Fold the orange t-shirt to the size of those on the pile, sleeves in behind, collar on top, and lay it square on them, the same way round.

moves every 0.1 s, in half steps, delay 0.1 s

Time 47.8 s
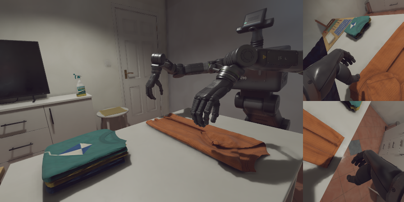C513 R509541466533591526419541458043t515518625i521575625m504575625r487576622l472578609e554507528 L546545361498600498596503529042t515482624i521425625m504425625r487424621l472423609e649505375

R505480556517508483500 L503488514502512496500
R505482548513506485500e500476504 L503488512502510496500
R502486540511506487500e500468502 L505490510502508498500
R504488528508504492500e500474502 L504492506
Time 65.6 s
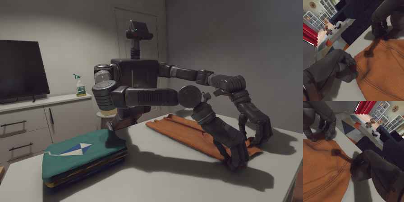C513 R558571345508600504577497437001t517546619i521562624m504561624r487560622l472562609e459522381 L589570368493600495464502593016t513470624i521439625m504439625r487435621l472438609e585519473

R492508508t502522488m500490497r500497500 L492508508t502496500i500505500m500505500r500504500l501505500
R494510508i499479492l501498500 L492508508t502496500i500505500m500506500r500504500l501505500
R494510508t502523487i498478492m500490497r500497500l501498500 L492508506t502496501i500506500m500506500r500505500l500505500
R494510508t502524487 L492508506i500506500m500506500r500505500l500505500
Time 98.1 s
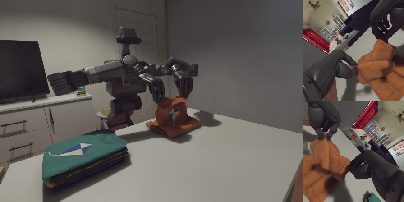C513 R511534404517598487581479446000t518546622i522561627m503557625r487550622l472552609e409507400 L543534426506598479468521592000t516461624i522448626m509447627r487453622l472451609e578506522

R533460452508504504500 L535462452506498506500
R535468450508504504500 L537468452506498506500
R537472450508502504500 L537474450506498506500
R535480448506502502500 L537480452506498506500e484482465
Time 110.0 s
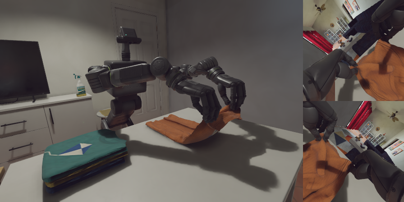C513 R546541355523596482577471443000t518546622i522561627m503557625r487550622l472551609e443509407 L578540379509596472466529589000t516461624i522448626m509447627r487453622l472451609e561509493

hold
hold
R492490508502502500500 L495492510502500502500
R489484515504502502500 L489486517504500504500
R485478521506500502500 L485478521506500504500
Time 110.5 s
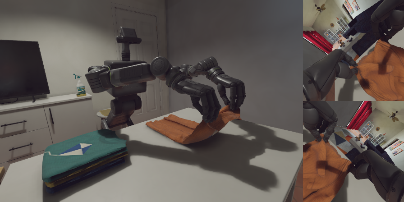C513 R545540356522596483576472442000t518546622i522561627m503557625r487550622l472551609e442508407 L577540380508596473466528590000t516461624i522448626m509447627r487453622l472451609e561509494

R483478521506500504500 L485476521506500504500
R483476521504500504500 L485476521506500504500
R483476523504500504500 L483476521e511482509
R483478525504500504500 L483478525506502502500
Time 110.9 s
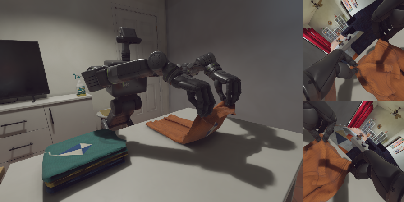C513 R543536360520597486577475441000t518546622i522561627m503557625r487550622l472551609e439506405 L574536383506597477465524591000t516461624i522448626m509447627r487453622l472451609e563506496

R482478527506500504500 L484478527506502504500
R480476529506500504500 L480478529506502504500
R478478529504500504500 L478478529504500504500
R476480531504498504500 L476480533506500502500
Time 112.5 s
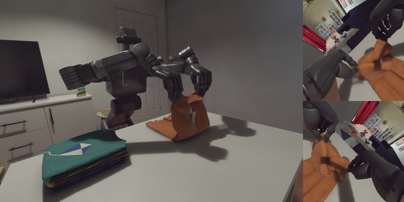C513 R523530387515599492579483441000t518546622i522561627m503557625r487550622l472551609e418504400 L555530410502599483467517593000t516461624i522448626m509447627r487453622l472451609e575504514

R472516542496496498500 L472516540498500498500
R472520538496496498500 L472520540498500498500
R472522538 L472522538498502498500
R474524538496496500500 L472524536498502496500
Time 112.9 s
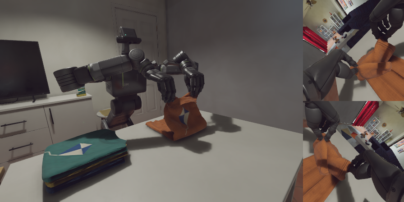C513 R517533394516598489580481444000t518546622i522561627m503557625r487550622l472551609e412506400 L549533417504598481468519593000t516461624i522448626m509447627r487453622l472451609e577506519

R474526536496496498500 L474526536496502496500
R474528536494496498500 L474526534496500496500
R474528534496498498500 L476528533496500498500
R478528531494498498500 L476528531496500496500
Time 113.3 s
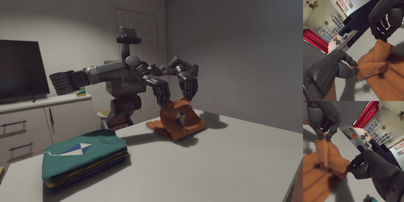C513 R512539401517598486581478446000t518546622i522561627m503557625r487550622l472551609e407510400 L544539424506598479469522592000t516461624i522448626m509447627r487453622l472451609e578510522

R480530529494498498500 L478530531496500496500e505516518
R480530529494498498500 L480530529496500496500e503514514
R482530527496498496500 L481530525496502496500
R483530523496498496500 L483532523496502496500
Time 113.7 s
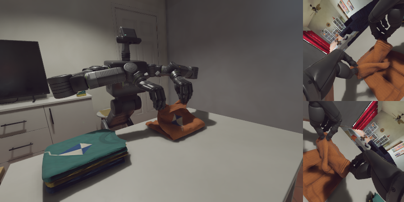C513 R508545406519597483582475448000t518546622i522561627m503557625r487550622l472551609e404514401 L540545429508597476469526592000t516461624i522448626m509447627r487453622l472451609e579514526

R485532521494498498500 L485532521496500496500
R487532519494498498500 L487532519496500496500
R489534517494498498500 L489532515496500496500
R491532513496498496500 L493532512496500496500
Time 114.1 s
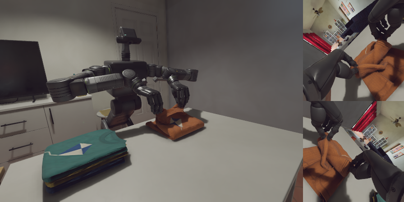C513 R506551410521596480582472450000t518546622i522561627m503557625r487550622l472551609e402517402 L538551432511596473471529591000t516461624i522448626m509447627r487453622l472451609e578517527

R493530510496500496500 L493532510496500498500
R492528508496500496500 L493530510496500498500
R494528508496500498500 L492528508496500498500
R494528508496500498500 L494526508496500496500
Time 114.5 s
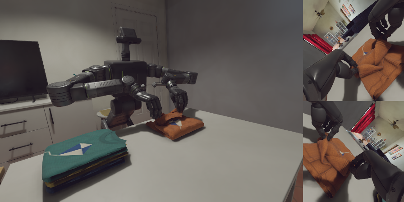C513 R505557411523595477581469451000t518546622i522561627m503557625r487550622l472551609e400521403 L537557434512595471471532590000t516461624i522448626m509447627r487453622l472451609e578522529

R494524508 L494524508e498512506
R496514506498500498500 L496516506498500498500e500506504
R498504502
hold
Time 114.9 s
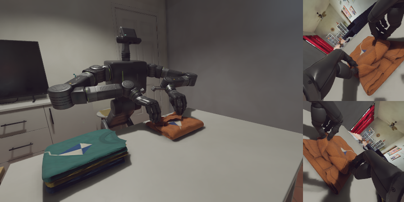C513 R504562413524594475581467452000t518546622i522561627m503557625r487550622l472551609e399525404 L536562435514594468472534590000t516461624i522448626m509447627r487453622l472451609e577525530

hold
hold
R498498502
hold
L500498500
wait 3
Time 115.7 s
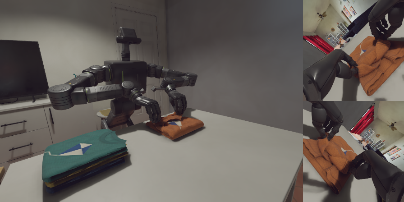C513 R504562413524594475581467452000t518546622i522561627m503557625r487550622l472551609e399525404 L536562435514594469472534590000t516461624i522448626m509447627r487453622l472451609e577525530

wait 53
R498500504500498502500t502525486i497476490m502491495r500503500l499503501 L498500504t504466482i497520490m496512493r500497500l499498501
R496502506502498504500t499505497i498492496m501503499r500509501l498510502 L494500508502500502500t501487494i498501498m496499497r499489501l498489502
R494502508504500504500t498479503i501510499m501516500r500520501l499523501 L493502510504500504500t500513500i499482500m497482500r498474501l499477501
R492502508508502506500t498470503i504514499m500516500r500522500l501523500 L493502510508500506500t501524501i500477499m499481499r499473500l500476500
R491502511512502507500t498468502i503519500m500517500r500515499 L493504510511500509500t501528502i500477499m499483499r501482499l501484499
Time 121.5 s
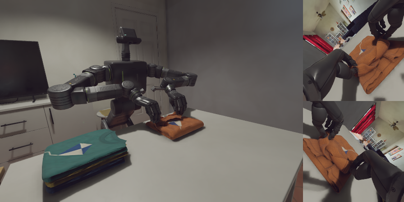C513 R503563414522595477582469452014t516537623i520565625m504566625r487564623l470568611e399524404 L535563437512595470471532590011t515464623i521438626m505437626r486435623l470435611e577525530

R493504510515500509500t499483500i501510500m500509500r500510499l502508498 L493504510515500511500t500516500i500488499m499489499r502491499l501491499
R493504510519500511500t500496500m500504500r500506500 L493504510519502513500t500505500i500497500l502494499
R493504510521502513500i500499500 L491504511521502513500t500499500
R491504511521502515500l500501500 L491504511521500515500
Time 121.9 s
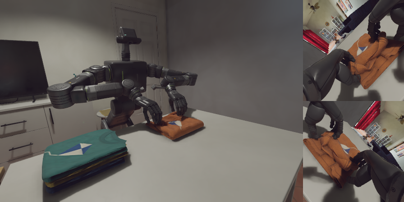C513 R501564416516598488583480449049t515514624i521578625m504578625r487578622l473579609e400522403 L533564439505598481470520593048t515485624i521421625m504423625r488422622l472421610e578523529

R489506513521502515500 L489504513521500515500
R487504517521502513500 L489504517519500513500
R485502521519502511500 L485502521519500511500e502486494
R483498523515502509500 L483500525517500511500e502486496
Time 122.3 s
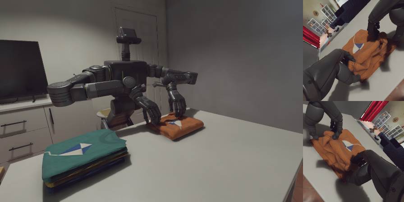C513 R499566419506600502584496445047t515516624i521578625m504578625r487578622l473580609e401520403 L531566442496600494468505595047t516484625i521422626m504422625r488422622l473420609e578521528

R480498527515502509500 L480498527515500509500
R478498529515502509500 L478500531513500509500
R478498529513502509500 L480498529512500507500
R478498529510502507500 L480498531510500507500
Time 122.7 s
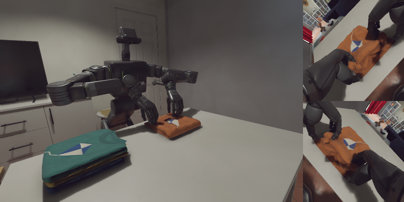C513 R495566424500599511583506445047t515516624i521578625m504578625r487578622l473580609e400520403 L527566447489599503468493595047t516484625i521422626m504422625r488422622l473420609e578520528

R478500531508502508500i499500500 L478498531508500508500i500501500
R478498529508502506500 L478498531506500506500
R480496529 L480496527506500504500
R481492525 L483492525
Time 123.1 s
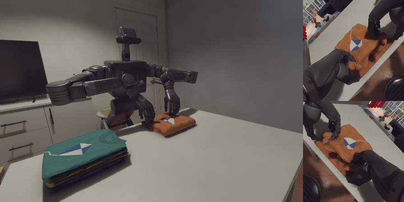C513 R490565430496598517582513444047t515516624i521578625m504578625r487578622l473580609e399519403 L523565453485598509469487594047t516484625i521422626m504422625r488422622l473420609e578520529

R485488523 L485486521
R491478515 L489478517498500500500
R495468510498500498500 L493470510496500498500
R498458502494500494500 L498460504494500494500e504476496
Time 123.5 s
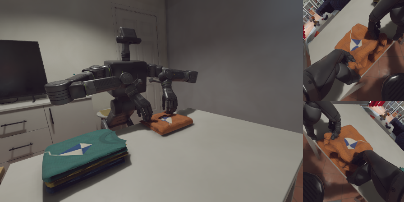C513 R488564433496598517582513444047t515516624i521578625m504578625r487578622l473580609e399519403 L520563456484598509469486594047t516484625i521423626m504422625r488422622l473420609e579519529

R502452498490500493500 L504450496490500493500e504470494
R509448487485500491500 L509446487485500491500
R513448483485500491500 L513450483485500489500
R509466487490500493500 L509466487490500493500
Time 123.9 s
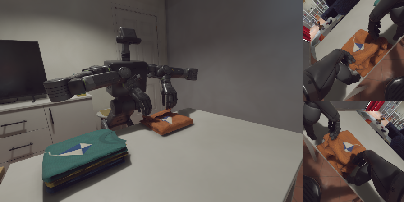C513 R489554432502599510582504443047t515516624i521578625m504578625r487578622l473580609e400514402 L521554455490599502468495595047t516484625i521423626m504422625r488422622l473420609e579513528

R504484494
L500496500
hold
hold
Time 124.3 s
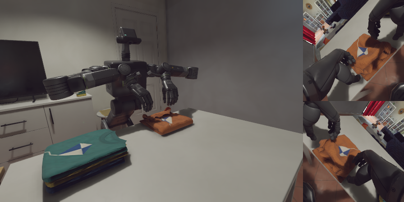C513 R490551430504600507582501443047t515516624i521578625m504578625r487578622l473580609e400513401 L523551454492600499468499595047t516484625i521423626m504422625r488422622l473420609e579513528

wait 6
R507498490t500499500i500501500m500502500r500501500l500502500 L507498488t499502500i500498500m500499500r500499500l500499500
R517496475498502500500 L519498475500498498500
R526496462 L528496462
R531498454498504500500 L531498456r500499500
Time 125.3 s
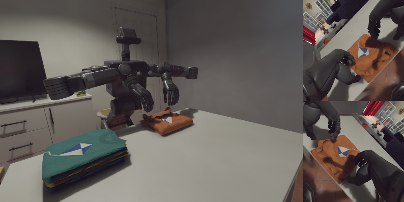C513 R492551427504600506582501442049t515515624i521578625m504579625r487579622l473582609e401513401 L525551450493600499467499594049t515485625i521421626m504421625r488421622l473419609e579513527

R533500450 L535498452498498500500
R535502448500504498500 L537502450
R535504448500504498500 L539504450498498498500e495498486
R535508450498504498500 L537510450498498498500e495498484
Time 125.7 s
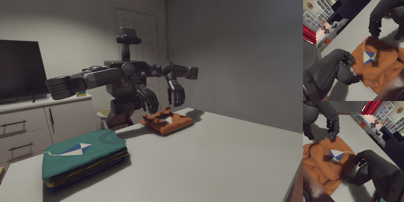C513 R499551417504600506580500441049t515515624i521579625m504580625r487579622l473582609e404514401 L532551441493600498467499594050t515486625i521421626m504421625r488420622l473419609e578513525

R531514452498504500500 L535514454498496498500
R529518456498504500500 L532518458
R526520462498504498500 L528520464
R520524469498504498500 L522524469498498498500
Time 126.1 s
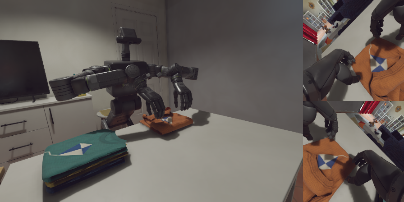C513 R506554407504600506579500439049t515515624i521579625m504580625r487579622l473582609e408515401 L539554431493600498465500594050t515486625i521421626m504421625r488420622l473419609e577514522

R515526477498504498500 L517526477
R513526481498504498500 L513526483498496498500
R509526487 L511526487
R506526492498504500500 L508526492
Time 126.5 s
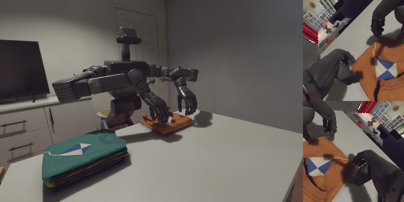C513 R509560403505600504577499437049t515515624i521579625m504580625r487579622l473582609e409518402 L543560427494600497463501593050t515486625i521421626m504421625r488420622l473419609e576517520

R502522496 L504524496
R502518498 L500518498498498500500
R500510500 L500508500
hold
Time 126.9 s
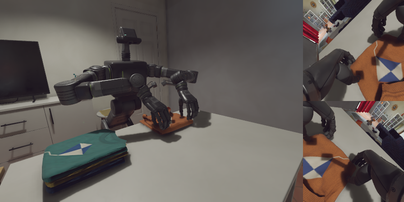C513 R510564401505600504576499435049t515515624i521579625m504580625r487579622l473582609e410520402 L544564425494600496462501593050t515486625i521421626m504421625r488420622l473419609e576519520

hold
hold
R498500504500500498500 L498502504
R498504506 L496508504
R496510508 L494512506500502500500
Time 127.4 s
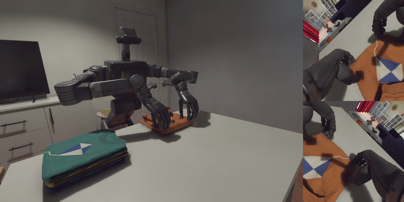C513 R510565402506600504576498435049t515515624i521579625m504580625r487579622l473582609e409520402 L544565426494600496462502592050t515486625i521421626m504421625r488420622l473419609e576520520

R496512508 L494512506
R496512508 L496510508
R496508508 L496508506
L496504504
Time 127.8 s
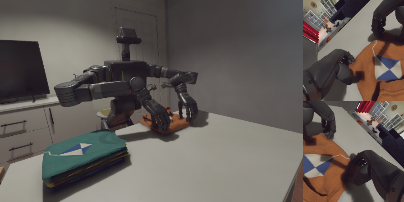C513 R509567403506600504576498436049t515515624i521579625m504580625r487579622l473582609e409522402 L543568427494600496463502593050t515486625i521421626m504421625r488420622l473419609e576521521

Rt500499500i501501500
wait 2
Lt501500500
hold
R500500502 L498502502
R500504502t500498500 L498504502m500499501
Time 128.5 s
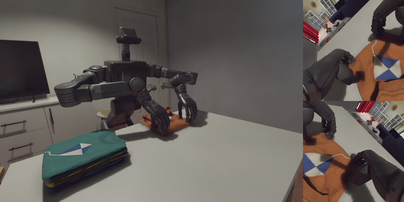C513 R509568403506600504576498435050t515515624i521580625m504580625r487579622l473582609e409522402 L543568427494600496463502593049t515485624i521421626m504421625r488420622l473419609e576521521

R500506502 L498506502
R500508502
L500506502
R498504502 Lt500501500
